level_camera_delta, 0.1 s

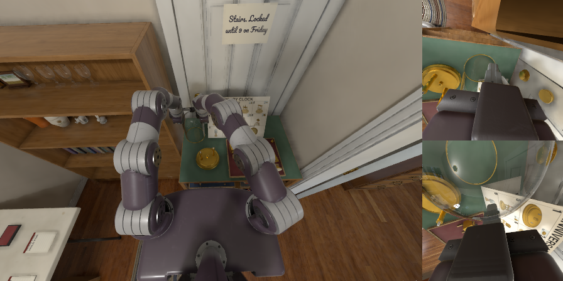R -42 703 594, 9 96 25, -4 -25 97, 0. L -212 698 589, -9 96 25, -1 -25 97, 0. Base. Camera 900, -1 84 54, 100 2 0

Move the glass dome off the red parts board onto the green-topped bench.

R494521500501499502500 L505523501501500499500 B500500500
